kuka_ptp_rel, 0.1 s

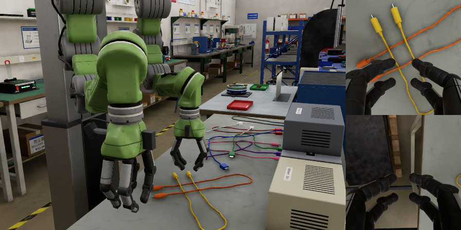R joints 41 -22 67 72 69 -158 -63, 360 -442 190, 0 0 -100, 0 100 0, 19, tips 19 -17 146, 18 17 147, -18 17 147, -18 -17 147. L joints -45 -34 63 71 43 -124 -78, 315 -33 89, 1 0 -100, 97 24 1, 25, tips 19 21 147, 18 -20 146, -18 -20 146, -18 21 147. Torso joints 803. Base. Camera 657 -895 487, -40 88 -25, 91 41 -2

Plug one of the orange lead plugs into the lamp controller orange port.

R: GRIP(18.4)
L: PTP_REL {A1 -3.62, A2 1.57, A3 -0.12, A4 -1.66, A5 0.16, A6 -0.52, A7 -0.13}
L: GRIP(25.2)
